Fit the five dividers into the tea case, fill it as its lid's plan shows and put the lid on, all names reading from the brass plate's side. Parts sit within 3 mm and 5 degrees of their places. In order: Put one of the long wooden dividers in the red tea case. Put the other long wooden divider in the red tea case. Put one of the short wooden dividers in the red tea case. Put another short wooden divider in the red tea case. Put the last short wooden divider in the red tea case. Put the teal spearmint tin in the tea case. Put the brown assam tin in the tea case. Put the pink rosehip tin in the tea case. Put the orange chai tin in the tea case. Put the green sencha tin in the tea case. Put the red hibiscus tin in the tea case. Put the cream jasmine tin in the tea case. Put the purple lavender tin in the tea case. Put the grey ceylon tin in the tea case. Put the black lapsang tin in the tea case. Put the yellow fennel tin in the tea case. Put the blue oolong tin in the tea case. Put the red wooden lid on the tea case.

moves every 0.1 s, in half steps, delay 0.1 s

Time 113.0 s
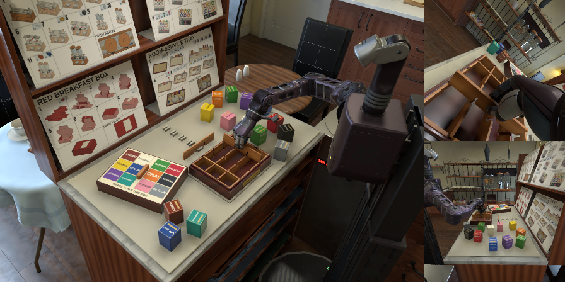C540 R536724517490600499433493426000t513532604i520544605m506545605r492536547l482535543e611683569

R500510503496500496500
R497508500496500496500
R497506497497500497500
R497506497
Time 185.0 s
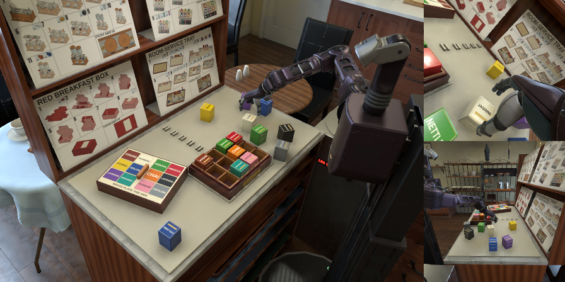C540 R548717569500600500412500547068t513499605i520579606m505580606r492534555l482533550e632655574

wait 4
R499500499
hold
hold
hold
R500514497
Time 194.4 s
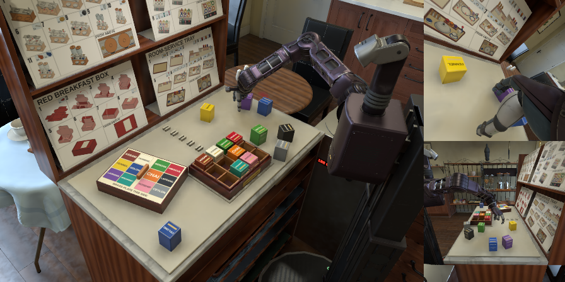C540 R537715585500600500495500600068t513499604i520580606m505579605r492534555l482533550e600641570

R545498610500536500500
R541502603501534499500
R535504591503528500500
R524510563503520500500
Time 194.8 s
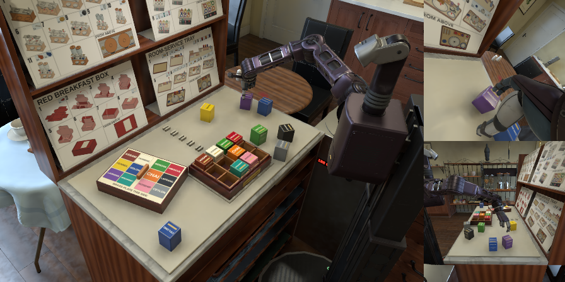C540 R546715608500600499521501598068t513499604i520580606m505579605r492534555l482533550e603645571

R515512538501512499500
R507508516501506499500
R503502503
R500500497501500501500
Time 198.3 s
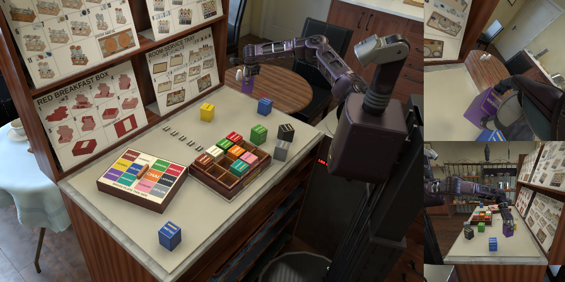C540 R549705615500600500529500596047t513510605i520569605m506569605r491535548l482535543e606645572

B501501518
B502502531
B503503542
B503503552
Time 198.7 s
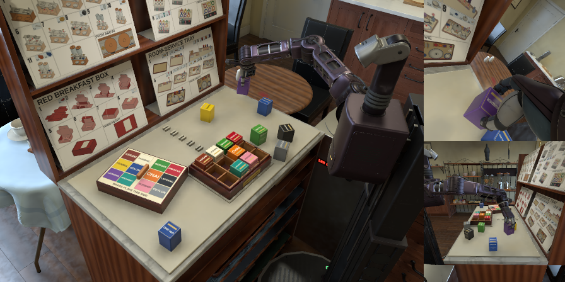C540 R538705610500600500523500597047t513510605i520569605m506569605r491535548l482535543e595645569

B503503561
B504504569
B504505574
B504505577
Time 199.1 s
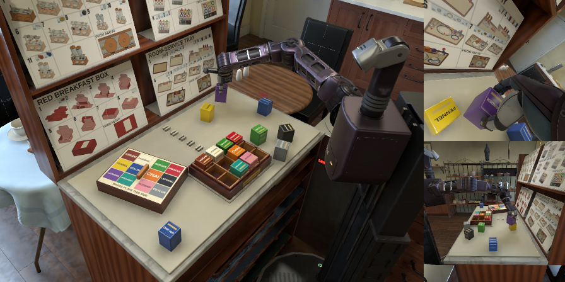C540 R508705589500600500505500600047t513510605i520569605m506569605r491535548l482535543e571645559

B504504578
B504504576
B504504574
B504504568
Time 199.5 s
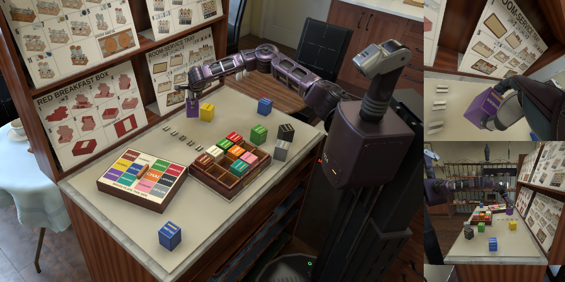C540 R478705556500600500481500598047t513510605i520569605m506569605r491535548l482535543e546645542

B504504560
B503503551
B502502540
B502502528
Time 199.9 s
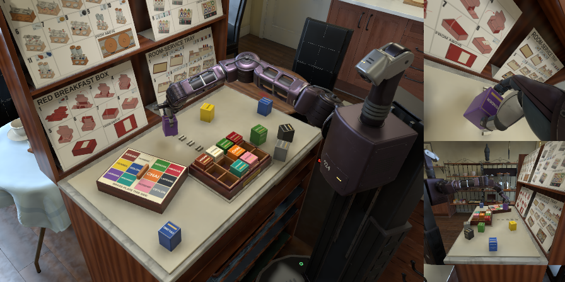C540 R461705527500600500465500594047t513510605i520569605m506569605r491535548l482535543e532645527

B501501516
hold
hold
hold
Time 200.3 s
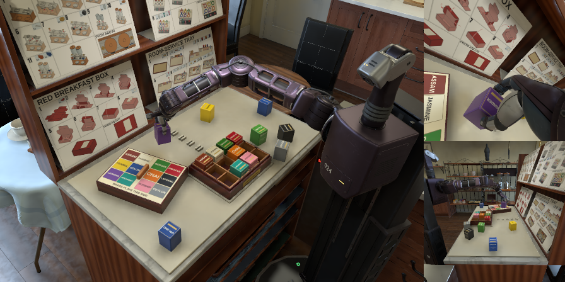C540 R458705520500600500461500592047t513510605i520569605m506569605r491535548l482535543e529645524

hold
hold
R510498493500490500500
R517498489500476500500
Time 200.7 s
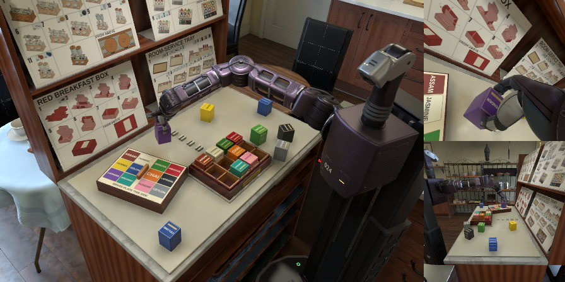C540 R458705520500600500461500592047t513510605i520569605m506569605r491535548l482535543e530645525

R529496484500460500500
R536496479500448500500t502522496r500501499
R540498472500438500500
R542498471500434500500
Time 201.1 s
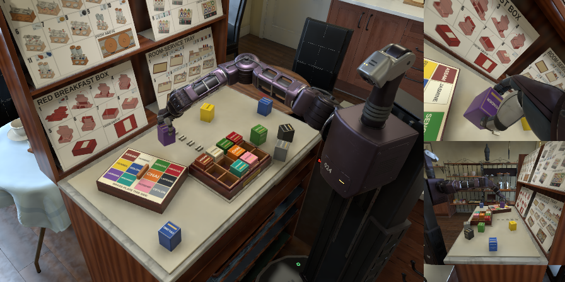C540 R464705517500600500434500575047t513510605i520569605m506569605r491536547l482535543e539647535

R543498470500434500500
R542498471499434499500
R542498471499432499500
R543498472499432501500
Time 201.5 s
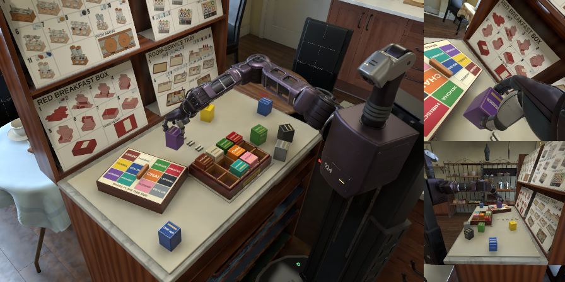C540 R473705511500600500406500535047t514510605i520569605m506569605r491536547l482535543e551654544

R543500472499434501500
R543500470499432499500
R543500470500434497500
R542498471499432499500
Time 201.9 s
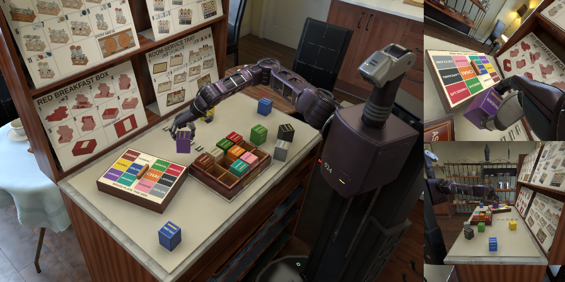C540 R481705505500600500401500486047t514510605i520569605m506569605r491536547l482535543e560659549

R542498471499434499500
R540498470500432500500
R540500470500432500500e510514502
R540500470499432499500e503510500
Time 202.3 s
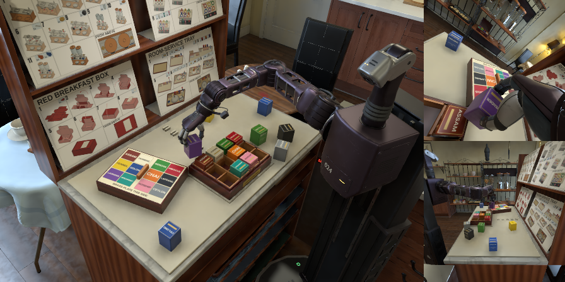C540 R490705499499600501419500441047t514510605i520569605m506569605r491536547l482535543e564661550

R542500471499432499500
R543500470500432497500
R543500470500434497500
R542500471500434497500
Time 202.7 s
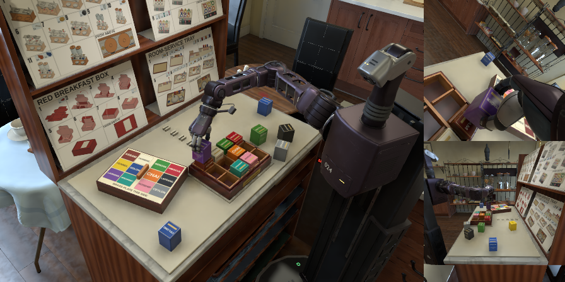C540 R499705493499600500457500410047t514510605i520569605m506569605r491536547l482535543e563661550

R542500471500432497500
R543500470500432497500
R543500470500432497500
R542498468500432497500
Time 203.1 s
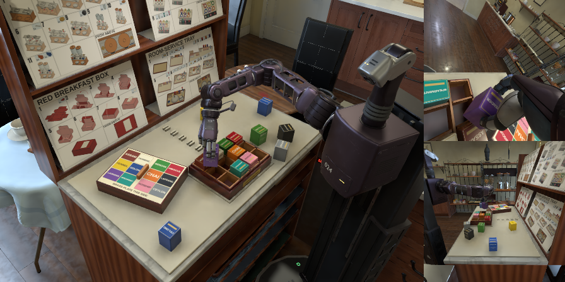C540 R507705488499600500504500400047t514510605i520569605m506569605r491536547l482535543e557657548

R542500468501432499500
R542500471501432499500
R540502472501434499500
R537502472499440499500
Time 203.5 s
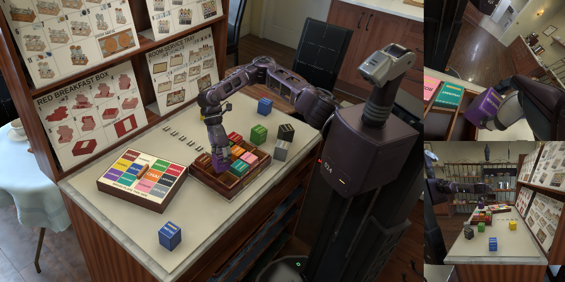C540 R517705481500600500556501417047t514510605i520569605m506569605r491536547l482535543e549653543

R530504479499454499500
R521506485500468500500
R511504492500484500500t500522496
hold
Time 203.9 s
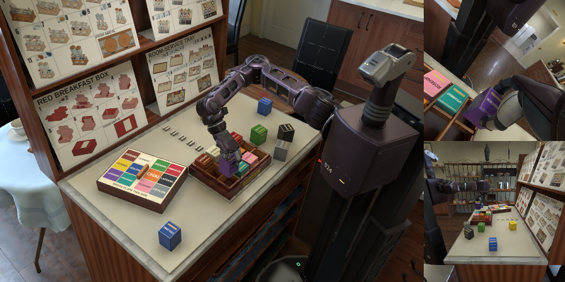C540 R521707478500600500575500434047t514510605i520569605m506569605r491536547l482535543e544651540

hold
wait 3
R500500497
hold
hold
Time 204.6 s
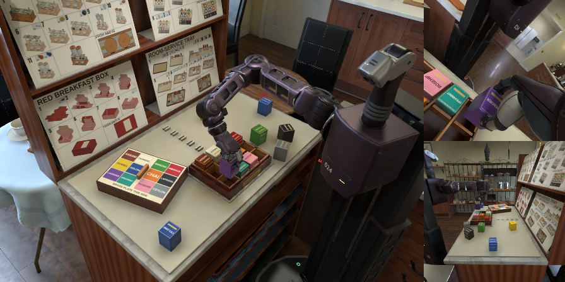C540 R521707478500600500575500434047t513510605i520569605m506569605r491536547l482535543e544651539

hold
R501506501507500502500
R503516503511500503500
R504524499514500503500
R503526494513500502500
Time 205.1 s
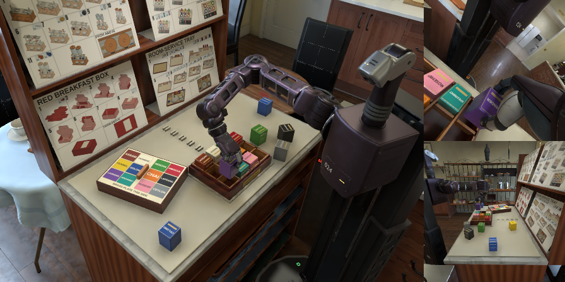C540 R521709479499600505575504434047t513510605i520569605m506569605r491536547l482535543e543651538

R502524493508500500500
R502522493
R502520490
R503518489499500501500
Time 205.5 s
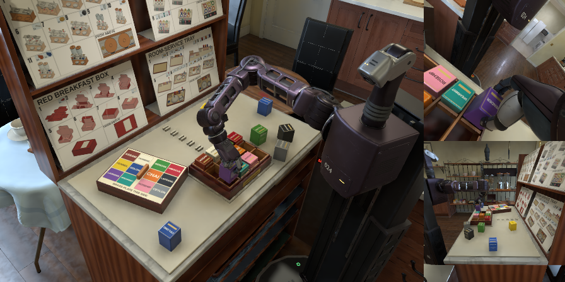C540 R522714478499599510575508434047t513510605i520569605m506569605r491536547l482535543e540651536

R501518496493500501500
R501518507487500501500
R501526513486500500500
R501532513487500498500
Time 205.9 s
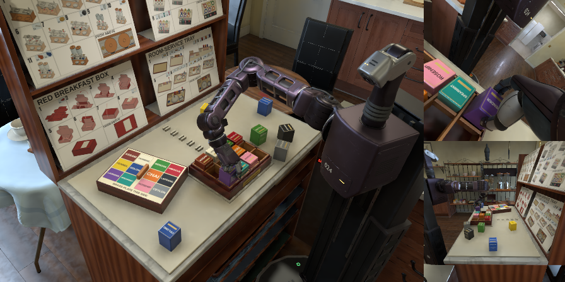C540 R522719478498600504575504434047t513510605i520569605m506569605r491536547l482535543e542653538

R501532504492500500500
R500528500
R500520497
R501512499
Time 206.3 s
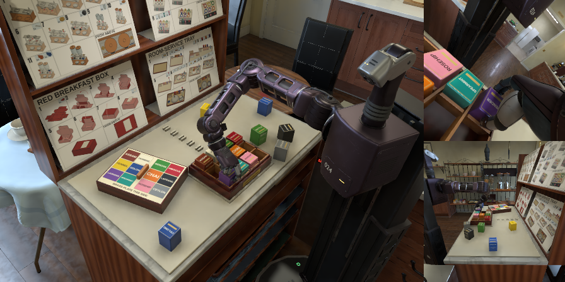C540 R521725479499600499575500434047t513510605i520569605m506569605r491536547l482535543e541655537

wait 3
Rt501511499i499495500m500494499
Rt500501500i500499500m500499500
Rt500498500i500502500m500502500
R501494499t500496500i500504500m500504500
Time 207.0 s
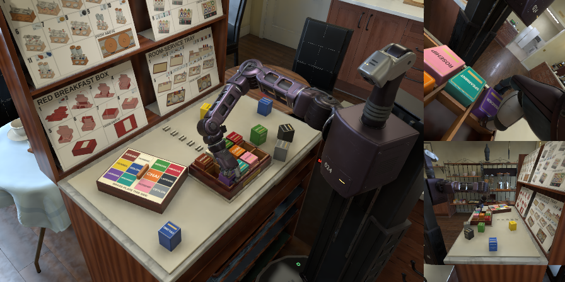C540 R521726479499600499575500434049t513508605i520570605m506570605r491536547l482535543e541655537

R501480499t500493500i500508500m500507500r500500501l500500501
R506462500t500497500i500503500m500503500l500499503
R525450515500496500500t500493500i500505500m500506500r500498505l500499502
R543448530500494500500t500496500r500499503l501498503
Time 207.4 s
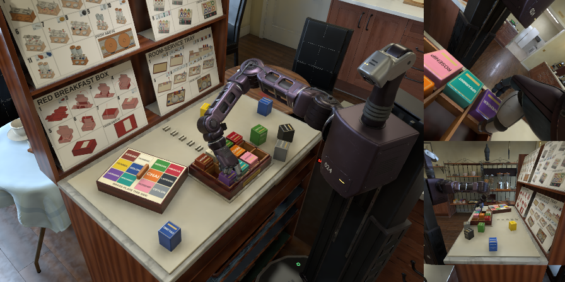C540 R522721479498600499575500434060t513503605i520576605m506575605r491536548l482534545e545654540

R545464532501494499500r500498504l501498503
R535486525501494499500r500498503
R527496519r500499503
R525498517501496499500l500500501
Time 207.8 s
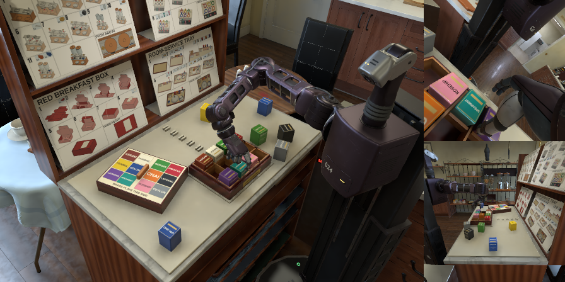C540 R530715486498600499578501438068t513499605i520579605m506580605r492533553l482532548e554656546

R527500516501496499500
R527500519500496500500r500501501
R528498520500496500500l500501501
R545498532501492499500e548488521
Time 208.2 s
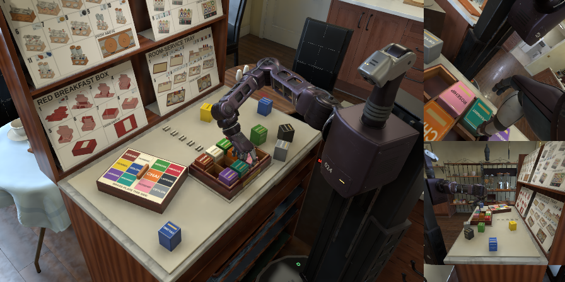C540 R535715490498600499580501440068t513499605i520579605m506580605r492534555l482532549e561658549

R571500554501488499500r500500501
R591500571501486499500e590434524
R596498574501486499500e594416517
R596498571501486499500e585406501
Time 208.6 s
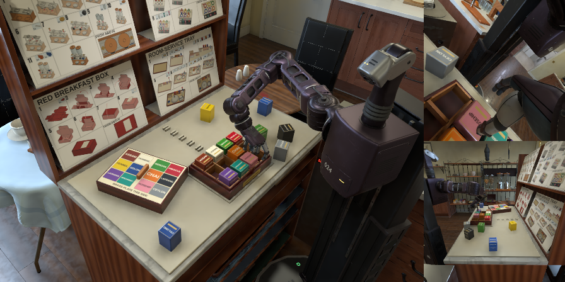C540 R551715502499600500584501446068t513499605i520579605m506580605r492534556l482533550e578646554

R595500572501486499500e574394487
R589502569501486499500e553394474
R585504565501486499500e542414471
R567508552501488499500
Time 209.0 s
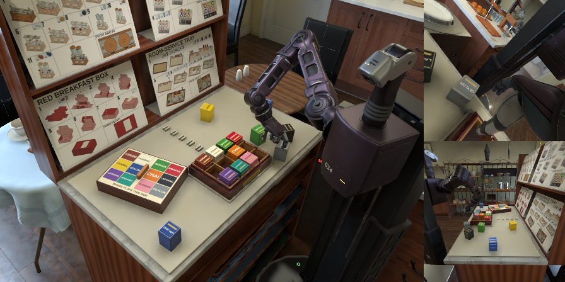C540 R570715518499600500590501455068t513499605i520579605m506580605r492534556l482533550e590625550

R546512533501492499500
R525512517
R508508506
hold
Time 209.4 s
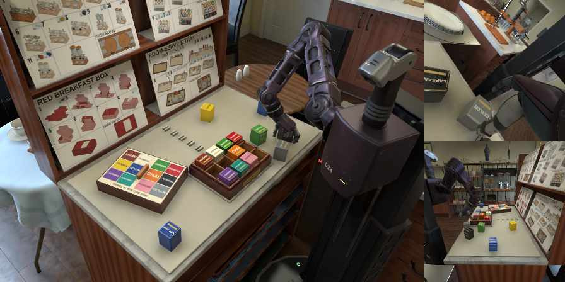C540 R579717525499600500592501460068t513499605i520579605m506580605r492534556l482533550e594622548

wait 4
R499500496
hold
hold
R497502497
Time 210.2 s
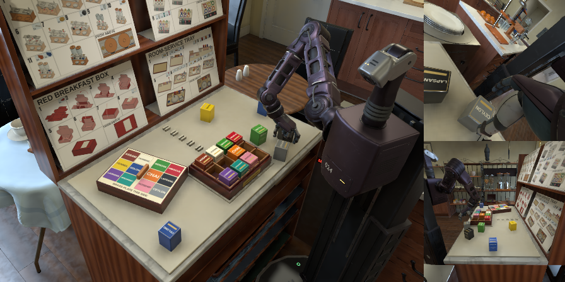C540 R579718525500600501592501460068t513499605i520579605m506580605r492534556l482533550e593623549

R496512496499500499500
R496526496
R497538497
R497542497t500505500i500495500m500494500
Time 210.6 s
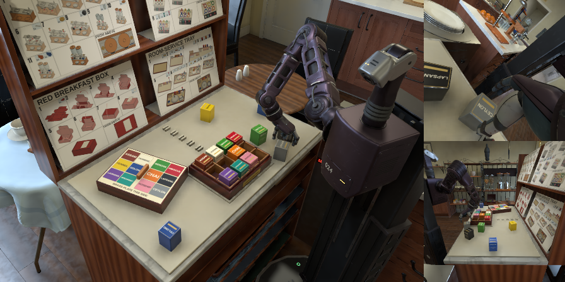C540 R578723524500600500592500460068t513499605i520579605m506580605r492534556l482533550e589626550

R497536497t500511500i500489500m500488500
R500524497t499511500i500489500m500488500
R501512496t499509500i500496500m500495500
R500504497t500499500m500499500
